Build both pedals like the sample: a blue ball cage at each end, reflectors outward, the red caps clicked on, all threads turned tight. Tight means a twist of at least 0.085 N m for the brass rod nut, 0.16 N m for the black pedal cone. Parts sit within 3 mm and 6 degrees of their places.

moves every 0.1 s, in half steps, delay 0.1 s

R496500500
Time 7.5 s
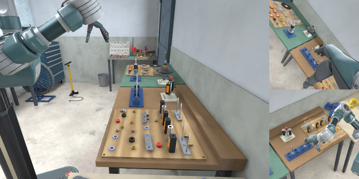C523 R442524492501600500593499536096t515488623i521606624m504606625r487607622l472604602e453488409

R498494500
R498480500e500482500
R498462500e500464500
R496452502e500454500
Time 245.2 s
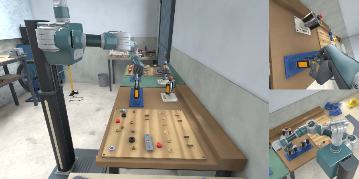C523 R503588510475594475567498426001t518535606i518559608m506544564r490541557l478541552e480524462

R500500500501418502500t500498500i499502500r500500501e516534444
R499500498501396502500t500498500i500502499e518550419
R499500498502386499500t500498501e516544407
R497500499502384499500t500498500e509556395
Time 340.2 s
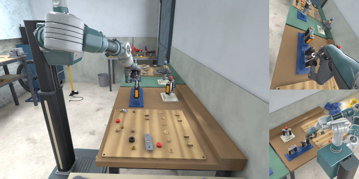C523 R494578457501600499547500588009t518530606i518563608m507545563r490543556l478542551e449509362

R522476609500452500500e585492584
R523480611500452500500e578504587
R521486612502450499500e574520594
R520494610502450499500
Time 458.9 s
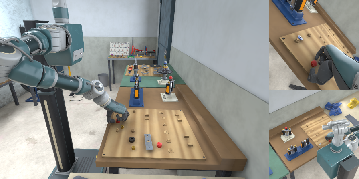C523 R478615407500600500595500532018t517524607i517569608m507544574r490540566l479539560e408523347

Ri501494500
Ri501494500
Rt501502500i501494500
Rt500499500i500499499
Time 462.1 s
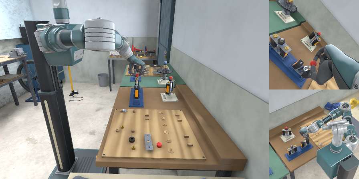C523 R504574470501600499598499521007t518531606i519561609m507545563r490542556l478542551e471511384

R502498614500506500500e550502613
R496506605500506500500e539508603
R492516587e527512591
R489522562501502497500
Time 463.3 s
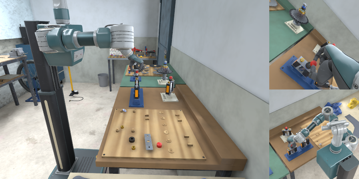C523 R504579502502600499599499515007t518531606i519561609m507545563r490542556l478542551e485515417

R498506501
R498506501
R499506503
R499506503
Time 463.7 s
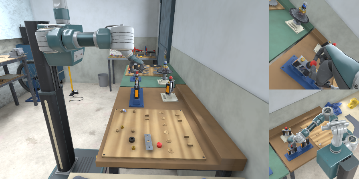C523 R504580502501600500599499515007t518531606i519561609m507545563r490542556l478542551e485516417

R497506503
R496506502
R496506502
R498504501
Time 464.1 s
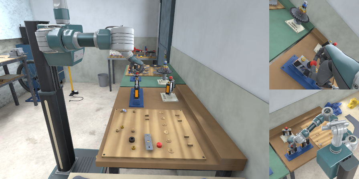C523 R504581502501600500599499515007t518531606i519561609m507545563r490542556l478542551e485517417

R498504501
hold
hold
hold
R499504503t501510495i502487492m500500501r500501500l500500501
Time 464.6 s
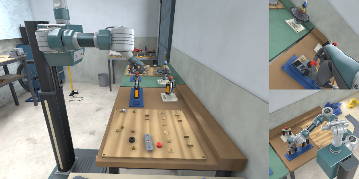C523 R504582502501600500599499515007t518531606i519561608m507545563r490542556l478542551e485518417

R499508503t502516491i504481488
R496514502t502517491
R496518502i504481488
R496524502498500501500m500500499l501500500
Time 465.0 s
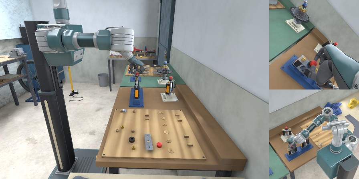C523 R504583502501600500599499515007t518531606i518560608m507545563r490543556l478542551e485518417

R498524501
R499526503
R499528503
hold
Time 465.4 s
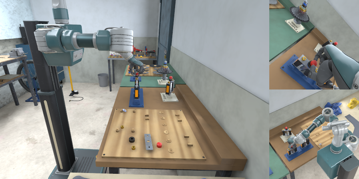C523 R504583502502600500599498515007t519531606i518561607m507545563r490543556l478542551e485519417

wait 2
R499522503
R499516503
R499510503
R499504503
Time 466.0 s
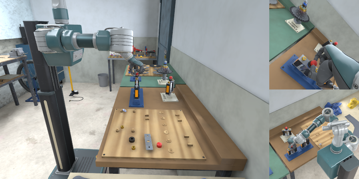C523 R504583502501600500599499515007t519531605i519561607m507545563r490543556l478542551e485519417

R497500503
R497494503
hold
hold
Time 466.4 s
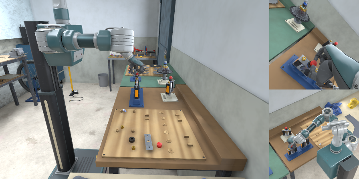C523 R504583502501600499599500515007t519531607i518560608m507545563r490543556l478542551e485518417

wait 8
R496500502
hold
hold
hold
hold
hold
hold
hold
R496498502500498500500t501513492i503485491
Rt500505498i501494498
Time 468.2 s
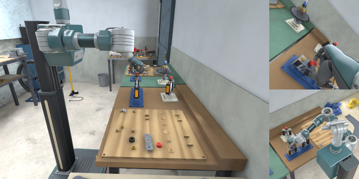C523 R504583502501600499599499515006t518531607i518560608m507545563r490543556l478542551e485518417

Rt500499500i501500500
Rt500498500i500501500
R499500503t500498499i500501499
Rt500497500i500501499
Rt500494501i500506499m500500502r500499501l500499501
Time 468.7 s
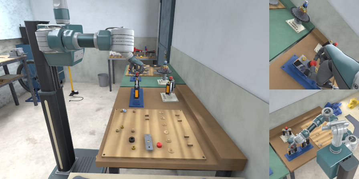C523 R504582502501600499599499515010t518529607i518563609m507545563r490543556l478542551e485518417

Rt499495500i499507499m500499506r500498504l500500503
R498500501t499498499i499505499m500498507l500498505
R498496501t499499499m500499507r500498504l500499503
R498482501t499499500i499502500m499500505r500499505l501498504
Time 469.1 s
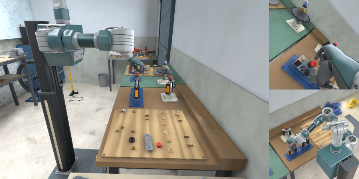C523 R504582502501600499599499516017t518524607i517569607m507544568r490541560l478541554e485518417

R498466496m499500504
R500466480m500500502r500501503l501499503
R500474458503500501500r500500502
R503484430504502500500l500500501e479490422
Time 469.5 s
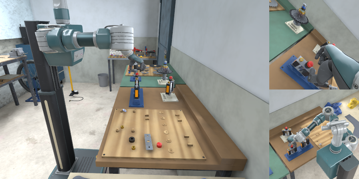C523 R504577500501600499599499515019t517523607i517571607m506543574r490540565l479539558e484516415

R506488409505504502500e468494402
R507496396505504502500m500500501e456496390
R505502392507502501500e443504381
R504506390506502499500e433506383
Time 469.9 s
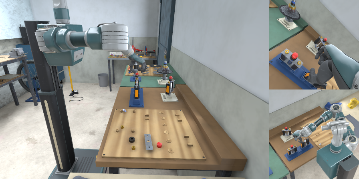C523 R505575483500600503599500513019t517523607i517571607m506543574r490540566l479539559e478514396

R505510392504504500500
R506512394505504502500
R506514394505502502500
R507516391507502501500
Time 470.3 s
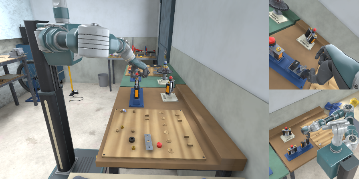C523 R506577460499600508599500511019t517523607i517571607m506543575r490540566l479539559e463516373

R507518391506504499500
R505518392506504499500
R506518394505504502500
R506522394505504502500e411500455
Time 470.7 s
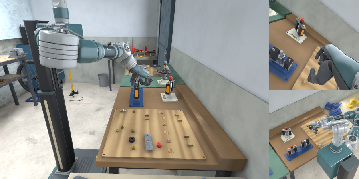C523 R508580437499599513600499509019t517523607i517571607m506543575r490540566l479539560e443519357

R508524393506504499500e417500463
R508522393506504499500
R506524394507504501500
R507526396507502501500
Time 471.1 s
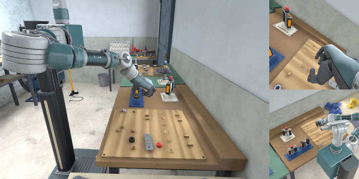C523 R509585415499598518600500507019t517523607i517571607m506543575r490540566l479539559e425520350

R507530396506502499500
R505532396504504500500
R504538399504504500500
R506542403504502500500
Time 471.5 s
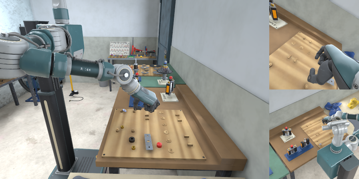C523 R511592393498597523600501505019t517523607i517571607m506543575r490540566l479539560e415522347

R505548412504502500500
R504552432504502498500
R502552457
R500544480e514506502
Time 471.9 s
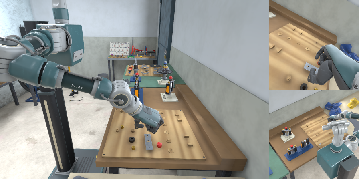C523 R512602374499596526600501503019t517523607i517571607m506543575r490540566l479539560e414523347

R499532494e517504503
R498514501e512498501
R497504503500500500500e503500501
hold
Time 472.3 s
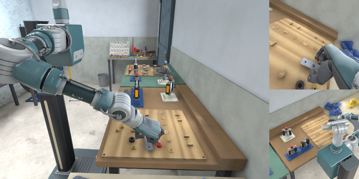C523 R512609371499596526600500503019t517523607i517571607m506543575r490540566l479539560e416524348

hold
hold
R499502503
R500508504
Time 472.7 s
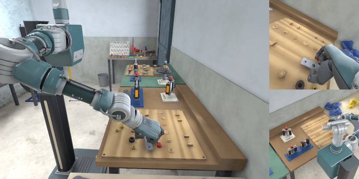C523 R512609371499596527600500503019t517523607i517571607m506543575r490540566l479539560e416524348

R500510504500502500500
R497510503
R497510503
R497510503
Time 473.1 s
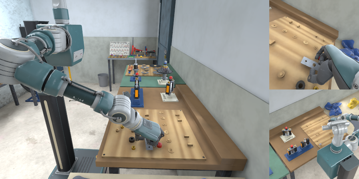C523 R512611371499596527600500502019t517523607i517571607m506543575r490540566l479539560e417525348

R497508503
R497504503
R500502504
R500502504
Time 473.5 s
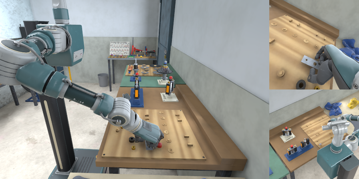C523 R512613371499596527600500502019t517523607i517571607m506543575r490540566l479539560e418526348

hold
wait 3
R497496503
hold
R495496504
